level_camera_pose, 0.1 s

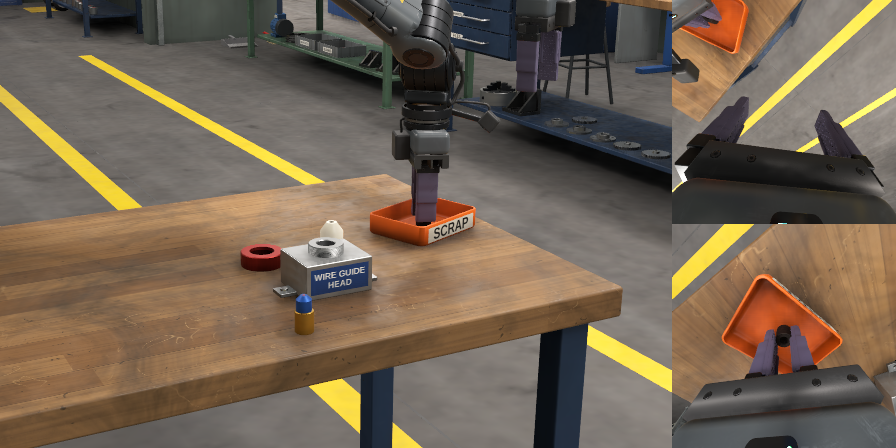R 126 460 1488, 0 100 0, 11 0 -99, 21. L 298 289 1597, 0 100 0, 46 0 89, 94. Base. Camera 491, 0 31 95, 100 0 0
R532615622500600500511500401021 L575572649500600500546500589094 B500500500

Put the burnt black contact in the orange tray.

R532615622500600500510500401037
